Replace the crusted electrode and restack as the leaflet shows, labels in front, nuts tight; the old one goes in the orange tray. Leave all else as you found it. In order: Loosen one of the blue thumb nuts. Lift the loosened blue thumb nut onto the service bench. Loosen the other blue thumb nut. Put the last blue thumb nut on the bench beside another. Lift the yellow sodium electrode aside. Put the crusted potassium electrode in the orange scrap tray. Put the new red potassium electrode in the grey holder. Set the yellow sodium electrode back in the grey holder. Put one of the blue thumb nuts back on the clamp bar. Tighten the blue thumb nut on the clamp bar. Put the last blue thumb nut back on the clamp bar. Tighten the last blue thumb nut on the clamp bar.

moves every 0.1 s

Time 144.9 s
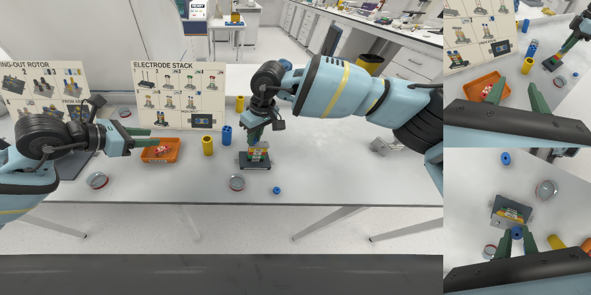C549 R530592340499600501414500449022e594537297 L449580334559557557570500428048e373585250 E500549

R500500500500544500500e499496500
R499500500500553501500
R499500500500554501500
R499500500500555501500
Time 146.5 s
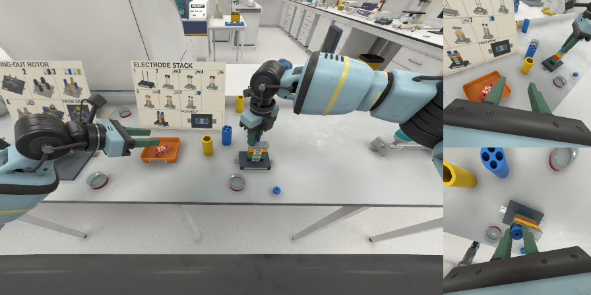C549 R530592340500600500589500546022e594532297 L449580334559557557570500428048e373585250 E500549

R499500501501555501500
R499500501501554501500
R500500501501554501500
R500500501501555501500
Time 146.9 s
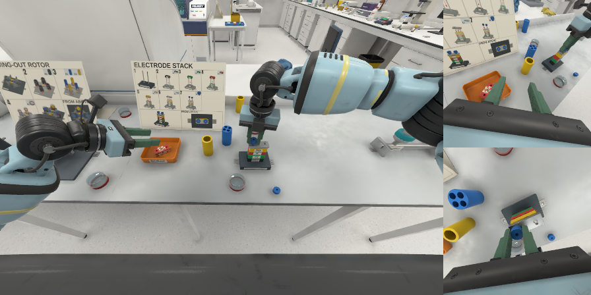C549 R530592340500600500594500466022e594531297 L449581334559557557570500428048e373585250 E500549

R500500501501555500500
R500500501501555501500e500493499
R500500501501555501500
R500500501501555500500
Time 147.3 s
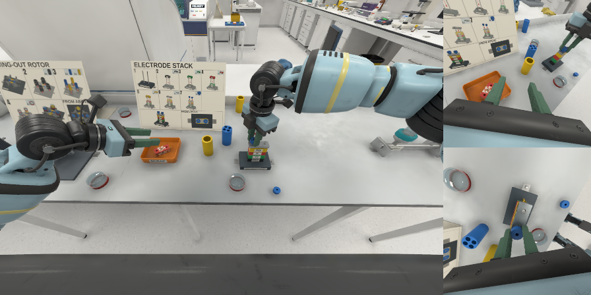C549 R530592340500600500539500408022e593529297 L449581334559557557570500428048e373585250 E500549

R500500501501552500500
R501500501501539500500
R501500501501523500500
R501500501501511500500
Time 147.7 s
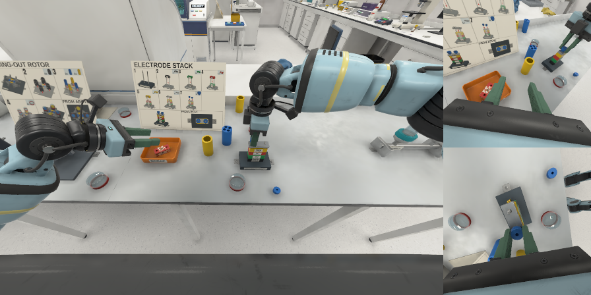C549 R530592340500600500481500402022e593528297 L449580334559557557570500428048e373585250 E500549

hold
hold
R501499500501500500510
hold
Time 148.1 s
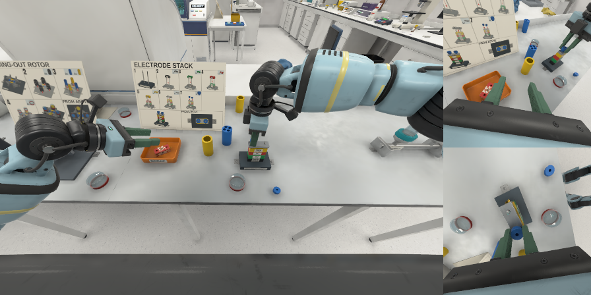C549 R530592340500600500477500403027e593528297 L449580334559557557570500428048e373585250 E500549

R500500500
hold
R500501500500498500500
R500501500500493500500
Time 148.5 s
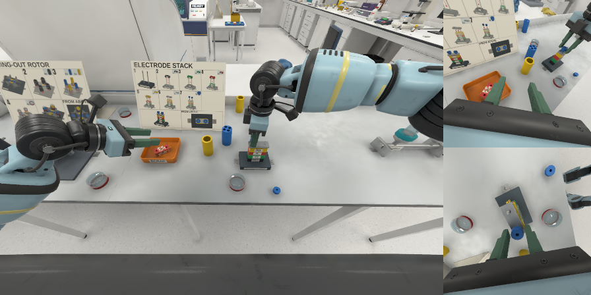C549 R530592340500600501479501402032e593528297 L449580334559557557570500428048e373585250 E500549

R500501500500485500500
R500500500500469500500
R500500500500455500500
R500500500500449500500e501502500
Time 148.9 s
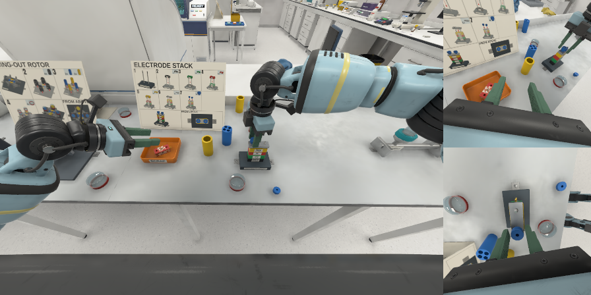C549 R530592340499600501522501402032e594529297 L449580334559557557570500428048e373585250 E500549

R500500500500448499500
R500500500500447499500
R499500500500448500500
R500500500500448500500
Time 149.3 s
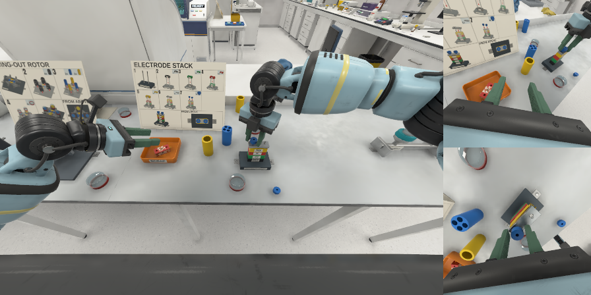C549 R530592340499600501585501447032e594531297 L449580334559557557570500428048e373585250 E500549

R500500500500447499500
R500500500500448499500e500500500
R500500500500448500500
R500500500500448500500
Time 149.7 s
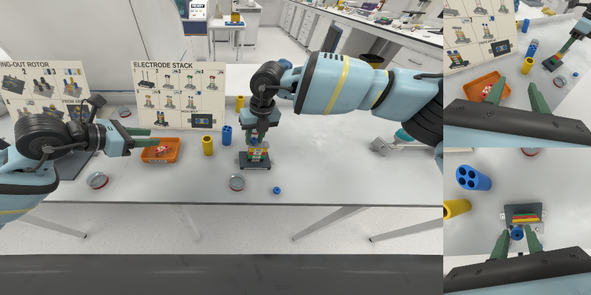C549 R530592340500600501597500523032e594532297 L449580334559557557570500428048e373585250 E500549

R500500500500448500500
R500500500500447499500
R500500500500447499500
R499500500500448500500e500500500
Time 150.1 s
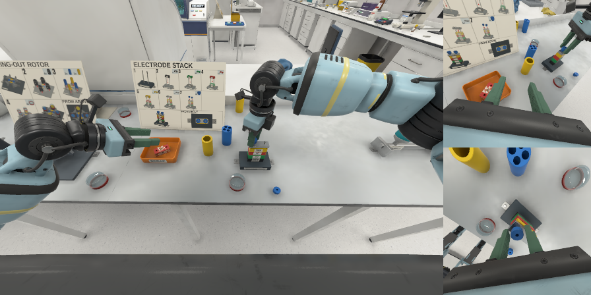C549 R530592340500600501552499585032e594533297 L449580334559557557570500428048e373585250 E500549

R500500500500448500500
R500500500500448500500
R500500500500448499500
R500500500500447499500
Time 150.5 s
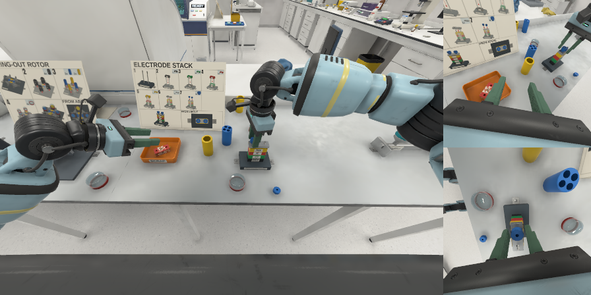C549 R530592340500600501477499597032e594534297 L449580334559557557570500428048e373585250 E500549

R500500500500447500500
R500500500500448500500e500500500
R500500500500448499500
R500500500500448499500
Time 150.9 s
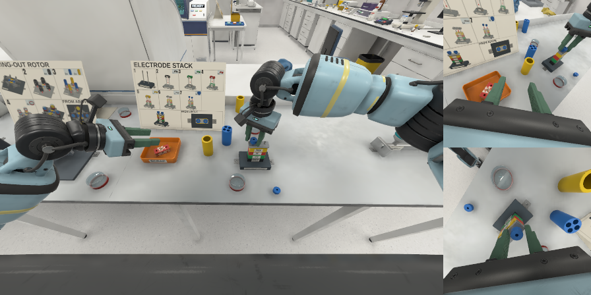C549 R530592340499600501414499552032e594535297 L449580334559557557570500428048e373585250 E500549

R500501500500448499500
R500500501500448499500
R500500500500449500500
R500500500500456500500
